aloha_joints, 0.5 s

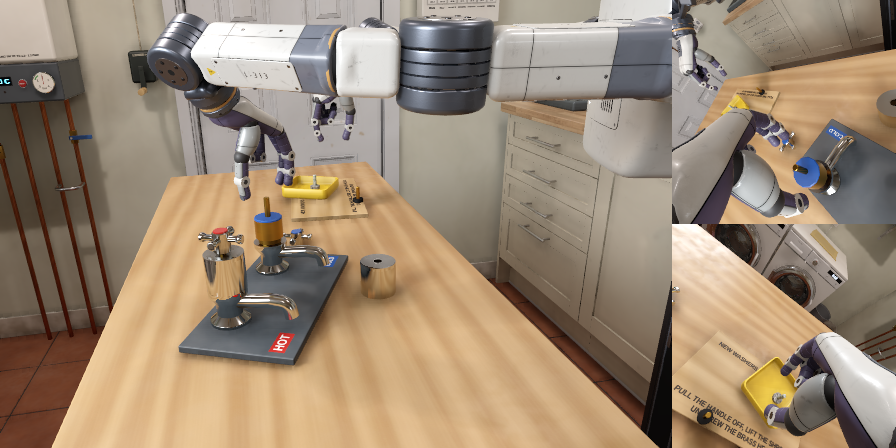R joints 79 51 -71 102 65 -70 35, 611 -207 152, 0 0 -100, 96 29 0, 25, tips 15 19 125, 15 74 125, 7 44 74, -10 41 66, -22 39 59. L joints 91 21 -85 35 124 -100 -97, 649 181 154, 0 0 -100, 44 90 0, 69, tips 15 -5 125, 24 -89 126, 6 -89 126, -10 -40 66, -21 -40 59. Torso joints 702. Base. Camera 412 912 368, 17 -92 -35, -99 -16 -4
[1.588, 0.363, -1.492, 0.610, 2.156, -1.750, -1.701, 0.72, 0.015, -0.005, 0.125, 0.024, -0.089, 0.126, 0.006, -0.089, 0.126, -0.010, -0.040, 0.066, -0.021, -0.040, 0.059, 1.383, 0.890, -1.247, 1.781, 1.136, -1.224, 0.602, 0.26, 0.015, 0.019, 0.125, 0.015, 0.074, 0.125, 0.007, 0.044, 0.074, -0.010, 0.041, 0.066, -0.022, 0.039, 0.059, 0.702, 0.000, 0.000, 0.000]

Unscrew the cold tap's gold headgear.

[1.512, 0.364, -1.480, 0.613, 2.121, -1.695, -1.740, 0.54, 0.015, -0.013, 0.125, 0.024, -0.081, 0.126, 0.006, -0.078, 0.126, -0.010, -0.040, 0.066, -0.021, -0.040, 0.059, 1.382, 0.890, -1.246, 1.782, 1.136, -1.224, 0.603, 0.26, 0.015, 0.019, 0.125, 0.015, 0.074, 0.126, 0.007, 0.044, 0.073, -0.010, 0.041, 0.066, -0.021, 0.039, 0.059, 0.702, 0.000, 0.000, 0.000]
